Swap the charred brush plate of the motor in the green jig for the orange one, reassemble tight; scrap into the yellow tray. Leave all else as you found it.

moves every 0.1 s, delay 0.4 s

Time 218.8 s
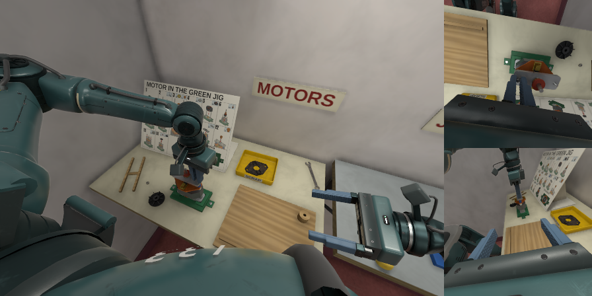C544 R554594294414531540542500591092e635561206 L488612328500600500419500558009e415537324 E524544

L499500501500558500500
L499500501500558500500
L499500501500559500500e500498500
L499500501500559499500
L499500501500558499500
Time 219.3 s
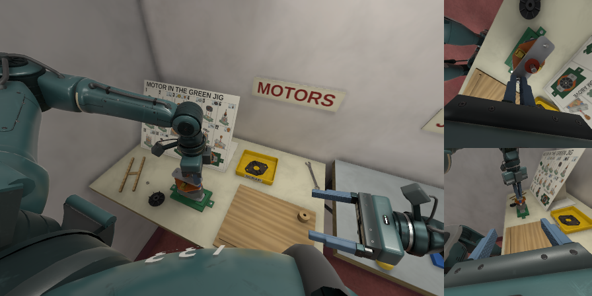C544 R554594294414531540542500591092e635561206 L488611328500600500514500599009e415536324 E524544

L499500501500558499500e499497499
L500500501501559500500
L500500501501559500500
L500500501500559499500e500498500
L500500501500558499500
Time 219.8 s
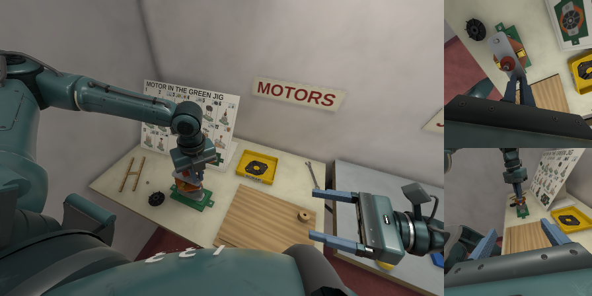C544 R554594294414531540542500591092e635561206 L488611328500600500594500534009e415535324 E524544

L500500501500554499500
L500500501500534499500
hold
L500500501500502500500
hold
